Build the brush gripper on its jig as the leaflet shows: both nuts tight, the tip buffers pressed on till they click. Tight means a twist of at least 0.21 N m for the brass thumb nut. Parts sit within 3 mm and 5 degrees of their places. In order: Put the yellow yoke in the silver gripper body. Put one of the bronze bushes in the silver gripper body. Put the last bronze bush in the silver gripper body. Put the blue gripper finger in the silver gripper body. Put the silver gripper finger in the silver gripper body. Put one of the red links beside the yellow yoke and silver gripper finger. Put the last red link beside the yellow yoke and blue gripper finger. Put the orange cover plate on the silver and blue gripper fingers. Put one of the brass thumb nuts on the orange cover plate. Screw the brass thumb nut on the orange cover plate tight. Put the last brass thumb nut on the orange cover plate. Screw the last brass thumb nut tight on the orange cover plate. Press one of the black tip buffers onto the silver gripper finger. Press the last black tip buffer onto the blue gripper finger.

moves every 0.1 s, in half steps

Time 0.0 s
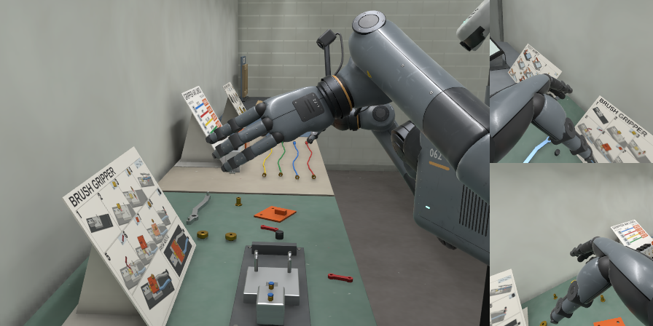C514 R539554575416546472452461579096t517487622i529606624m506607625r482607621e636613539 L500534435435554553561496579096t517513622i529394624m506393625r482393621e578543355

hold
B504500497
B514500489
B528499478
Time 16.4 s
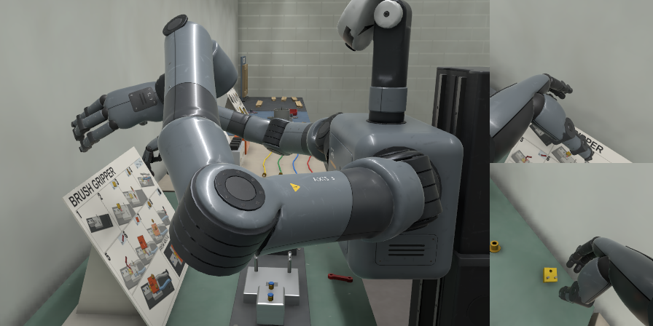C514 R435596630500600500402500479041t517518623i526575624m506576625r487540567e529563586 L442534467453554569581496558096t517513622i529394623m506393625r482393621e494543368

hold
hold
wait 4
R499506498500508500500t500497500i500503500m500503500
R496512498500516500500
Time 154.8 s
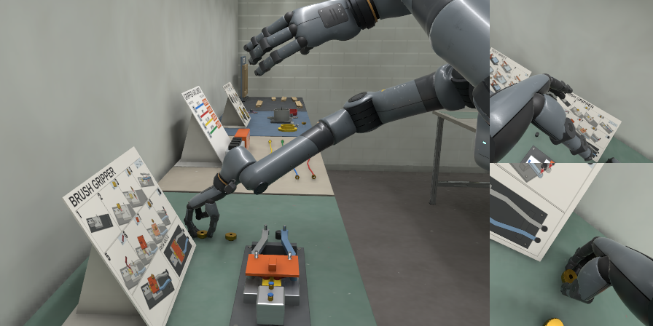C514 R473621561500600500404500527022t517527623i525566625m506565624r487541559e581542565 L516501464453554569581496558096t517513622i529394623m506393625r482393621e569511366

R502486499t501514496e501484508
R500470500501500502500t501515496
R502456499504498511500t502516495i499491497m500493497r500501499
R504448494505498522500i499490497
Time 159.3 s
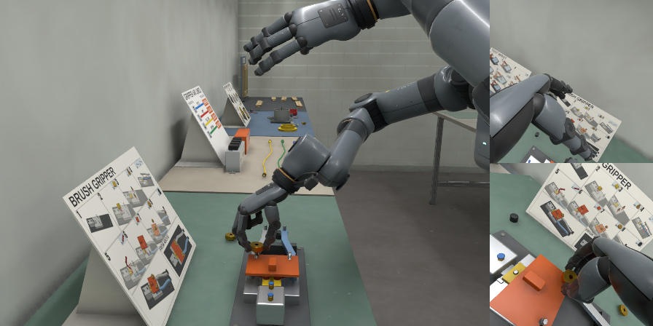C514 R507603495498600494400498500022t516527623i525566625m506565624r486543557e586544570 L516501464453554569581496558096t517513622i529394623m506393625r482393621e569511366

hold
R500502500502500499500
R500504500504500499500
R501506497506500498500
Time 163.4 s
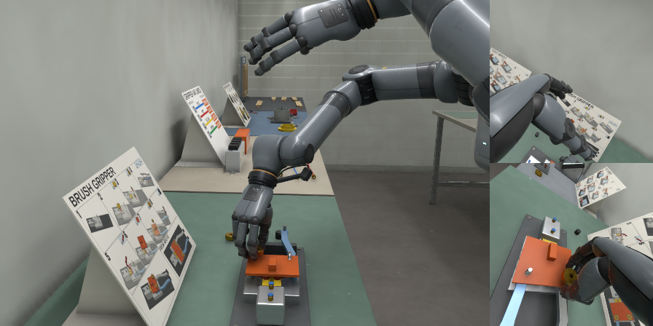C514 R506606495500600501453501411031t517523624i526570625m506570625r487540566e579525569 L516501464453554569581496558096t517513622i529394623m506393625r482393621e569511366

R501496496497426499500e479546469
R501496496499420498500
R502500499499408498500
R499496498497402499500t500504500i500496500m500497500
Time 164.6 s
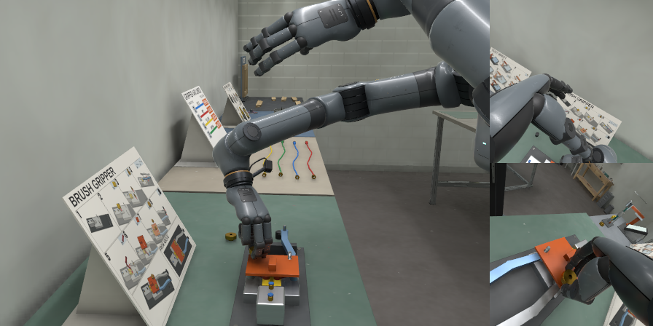C514 R506605495500600501524501403023t516526623i525566625m506565624r487540565e571534557 L516501464453554569581496558096t517513622i529394623m506393625r482393621e569511366

R501502502501598502500r500500497e548470571
R501502502501588502500r500500497
R501502502501580502500
R501502502501576502500r500500497e531496532
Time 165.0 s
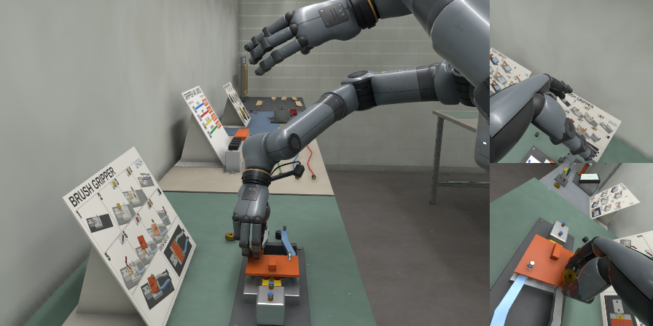C514 R506605495500600501459501409021t516527623i525566625m506564624r487540561e579528569 L517501464453554569581496558096t517513622i529394623m506393625r482393621e569511366

R502502499499572503500
R502502499498572501500r500501497
R501502497500580500500
R499500498501588502500
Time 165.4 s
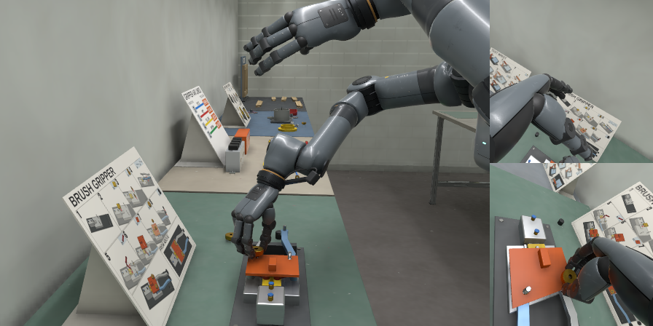C514 R506605495501600500418501443021t516527623i525566625m506564624r487541558e584534572 L516501465453555569581496558096t517513622i529394623m506393625r482393621e569511366

R499500498501596504500t504518495r500501499
R499500498501606502500
R499498498501612502500e471556442
R499498498503614501500
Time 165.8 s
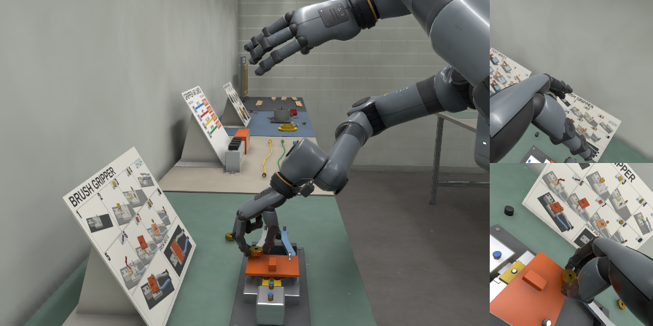C514 R507606495501600499400501505021t516527623i525566625m506564624r487542557e583547565 L517501465453554569581496558096t517513622i529394623m506393625r482393621e569511366

R497498499504614501500
R497498499504612501500t503518495m500494497r500501499e461546403
R499498498503594501500t502509498i500495499m500497499
R499498498503564501500t501500500i500501500m500501500r500499500
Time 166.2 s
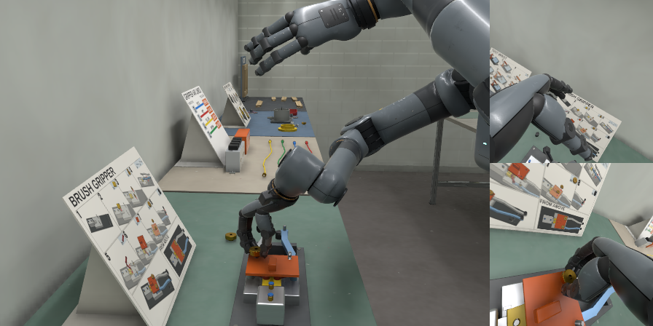C514 R507606495500600499441501581022t516527623i525566625m506564624r486543556e576556548 L517501464453554569581496558096t517513622i529394623m506393625r482393621e569511366

R499498498502534499500t501499500i500501500r500499501
Rt501499500i500502500m500501500
R497498499502492499500t501498500i500502500m500501500
R498498501500476500500t500497500i500503500m500502500
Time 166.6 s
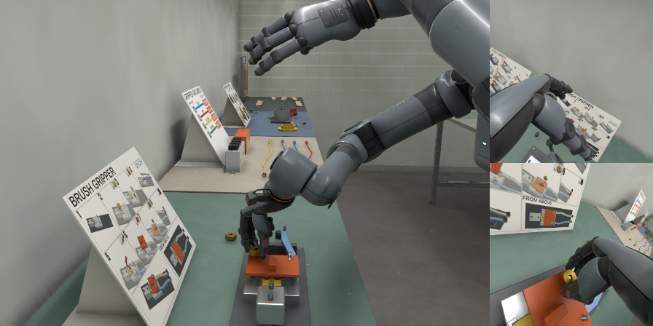C514 R506606495501600500451501587027t516524624i525568625m506566625r487542557e575558544 L516501464453554569581496558096t517513622i529394623m506393625r482393621e569511366

R500500500500450500500m500502499e511478549
R500502500500416500500
R501500502498396501500t500501500m500502500r500500501
R503500501497388499500r500499504e539450590
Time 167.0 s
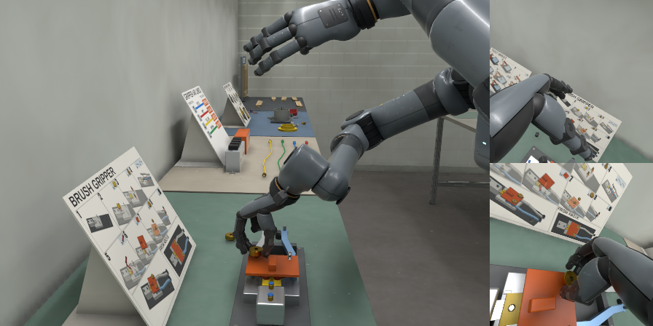C514 R506606494500600500413500549031t516522624i526570625m506568624r487542558e579552557 L516501464453554569581496558096t517513622i529394623m506393625r482393621e569511366

R503500501497386499500r500499505
R500500500498386501500m500501500r500499506
R501502502498392501500r500499505e519440546
R503500501497400499500
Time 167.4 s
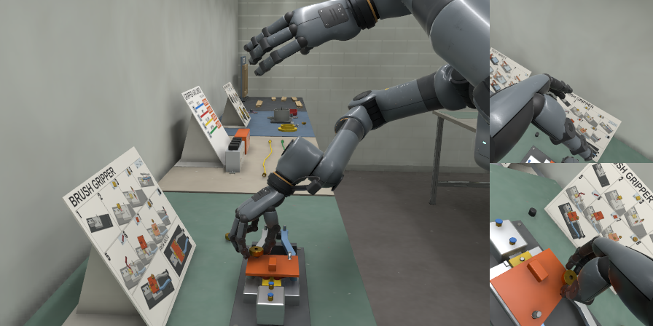C514 R507606494500600501405501469031t516523624i526571625m506570624r487540564e585540571 L516501464453554569581496558096t517513622i529394623m506393625r482393621e569511366

R501498502497408499500r500500502e482420510
R499498503497418499500
R497498503497428499500
R498498501497432499500
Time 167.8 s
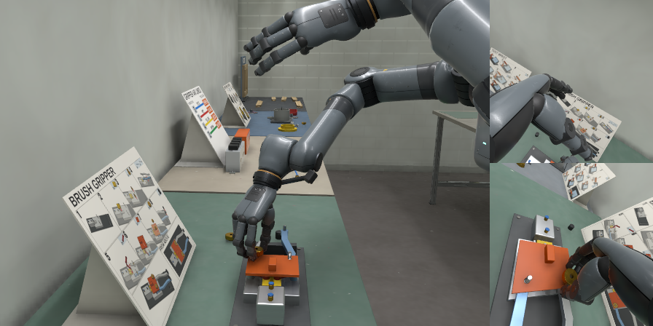C514 R507606495500600501441501419031t516523624i526571625m506570624r487540566e581526570 L516501464453554569581496558096t517513622i529394623m506393625r482393621e569511366

R497496499499430498500e480514477
R499496496499426498500e485548473
R501500497497422497500
R502500499497410497500
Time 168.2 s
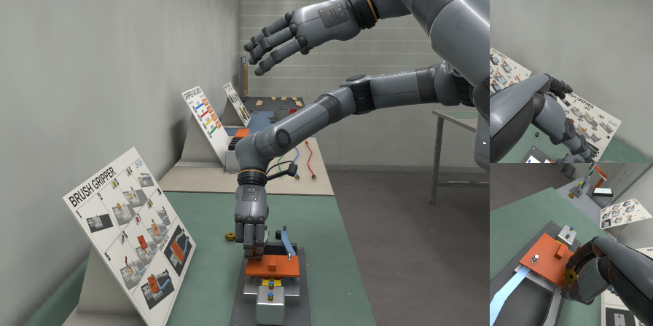C514 R506606495499600501491501400031t516523624i526571625m506570624r487540566e576532564 L516501465453554569581496558096t517513622i529394623m506393625r482393621e569511366

R501498497499400498500t500503500i500496499m500498500
R501496497499418498500t500505500i499493499m500496500
R499496498499446498500t500505500m500496500
R502498499501472497500t501500500i500499500m500496500
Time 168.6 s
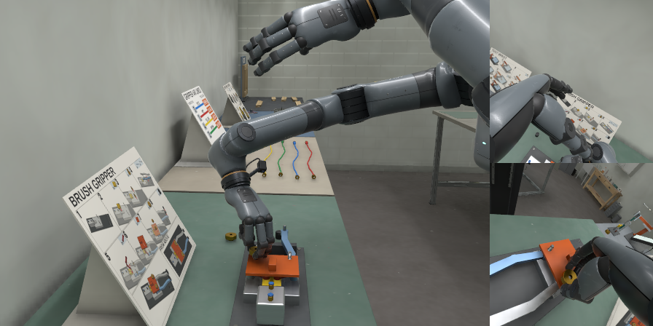C514 R506605495499600499547500412025t516525624i525567625m506567624r487540566e568536551 L516501464453554569581496558096t517513622i529394623m506393625r482393621e569511366

Ri500501500m500496500
Rt500500499m500498500
Rt500509498i500497499m500499499
Rt500512498i500495499m500498499r500500497
R500500500500502500500
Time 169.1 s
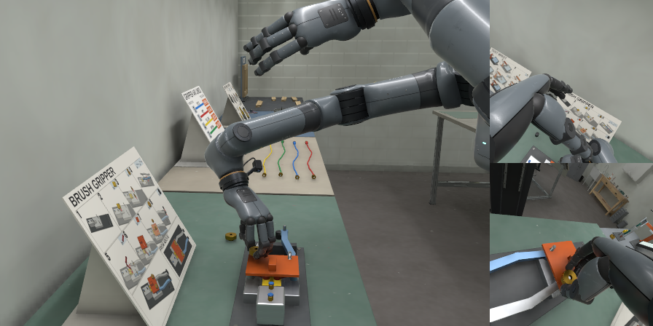C514 R506605495500600500550500414024t517526623i525566624m506565624r487540566e567536549 L516501464453554569581496558096t517513622i529394623m506393625r482393621e569511366

R497498499500506500500t501511497i500495499m500496498r500500497
R499498498500516500500t501513497i500494499m500495498r500500497
R499498498501530502500m500494498r500500497
R499498498501560502500i499493498r500500497e531488557
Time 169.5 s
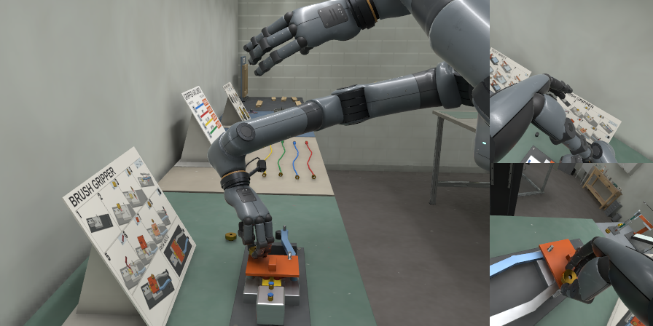C514 R506605495500600501539500408023t516527623i525566625m506565624r487540561e569536553 L516501464453554569581496558096t517513622i529394623m506393625r482393621e569511366

R499500498501590502500t502514497r500500497
R500500500501596502500t502515496
R501500502501588502500t502517495i499492498m500495498r500501498e536468554
R500502500500582500500t502518495i499491498m500494498
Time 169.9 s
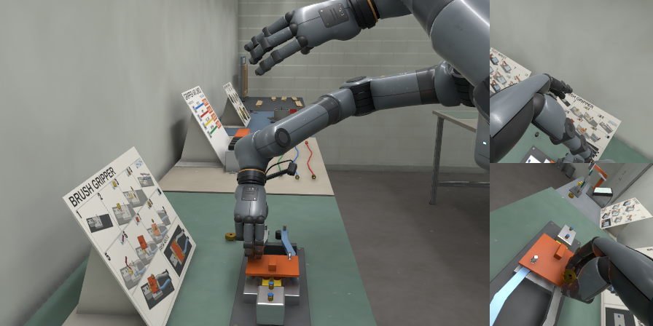C514 R506605495500600501476501403022t516527623i525566624m506564624r487541558e578531567 L517501465453554569581496558096t517513622i529394623m506393625r482393621e569511366

R500502500500578500500r500501499e529486533
R500502500498574501500t503518495r500501499
R499502498499574503500r500501499
R499500498501580502500
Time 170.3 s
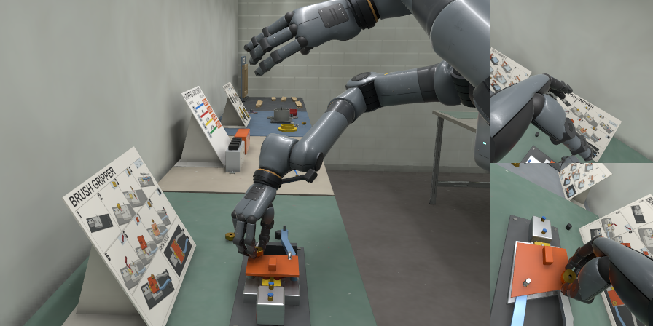C514 R506605495500600500428501430021t516527623i525566625m506564624r487542557e583531572 L517501464453554569581496558096t517513622i529394623m506393625r482393621e569511366

R499500498501588502500
R497500499501596502500
R497500499503606501500
R497500499502612499500
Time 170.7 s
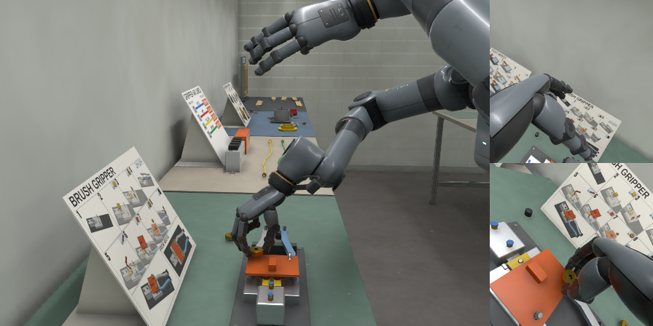C514 R507605495500600500400500493021t516527623i525566625m506564624r487542557e585544568 L517501465453554569581496558096t517513622i529394623m506393625r482393621e569511366

R497500499502614499500e464554427
R497498499503614501500
R497498499504614501500
R498498501504596499500t502509498i500496499m500496499e467534412
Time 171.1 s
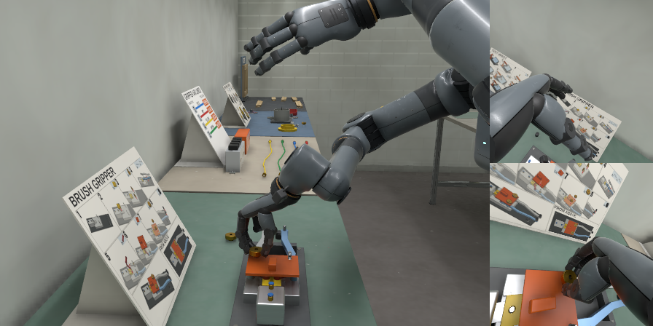C514 R506606495500600499427501569021t515527623i525565625m506564624r486542557e578556552 L517501464453554569581496558096t517513622i529394623m506393625r482393621e569511366

R498498501504568499500t501500500i500501500m500499500
R500498500502538499500t500499500i500501500m500501500
R500498500501514497500t501499500i500502500m500502500
R500500500501494497500t500498500i500503500m500502499
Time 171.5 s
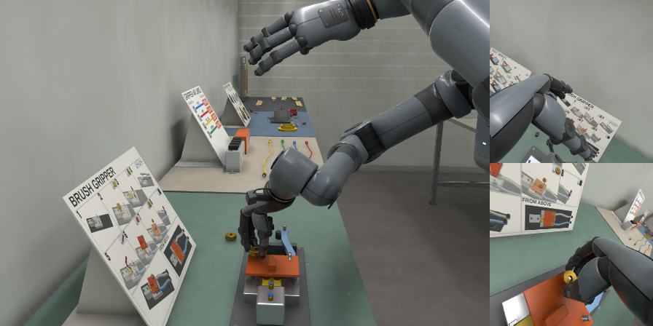C514 R506605495499600499453500588025t515525624i525567625m506566625r486542557e575558543 L516501464453554569581496558096t517513622i529394623m506393625r482393621e569511366

R502500499501478497500t500498500i500503500m500502499
R503502501501452497500t500498500
R501502502499420498500m500501500e522468575
R501502502497396499500
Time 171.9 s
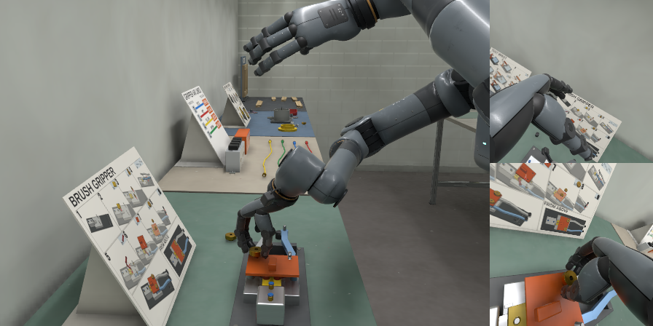C514 R506606494500600500425500567030t515523624i526570625m506568624r486542557e577555552 L516501464453554569581496558096t517513622i529394623m506393625r482393621e569511366

R501500502497388499500t501500500m500501500r500499504
R503500501498388501500r500499505e538448580
R500500500498388501500r500499505
R500500500497392499500r500499505
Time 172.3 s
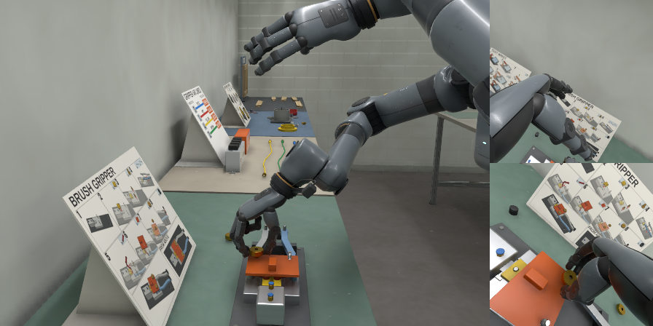C514 R506606494500600501401501490030t516523624i526570625m506569624r487541561e585544568 L517501465453554569581496558096t517513622i529394623m506393625r482393621e569511366

R500500500497398499500m500501501r500499505e503434530
R501500502497406499500e483422512
R497498503497418499500
R495498504497428499500
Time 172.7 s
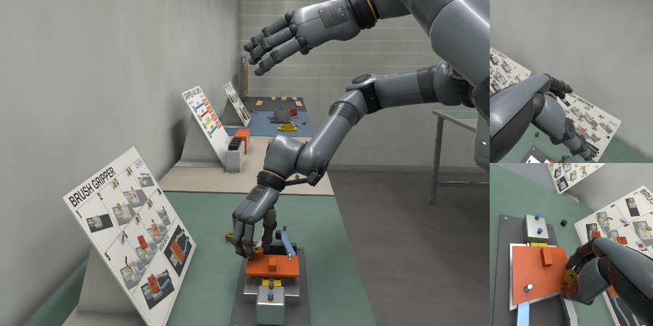C514 R507606495500600501430501429031t516523624i526570625m506570625r487540566e583530572 L516501464453554569581496558096t517513622i529394623m506393625r482393621e569511366

R496498501499432498500
R499498498499428498500
R501496496497424499500e483542472
R501496497497422497500
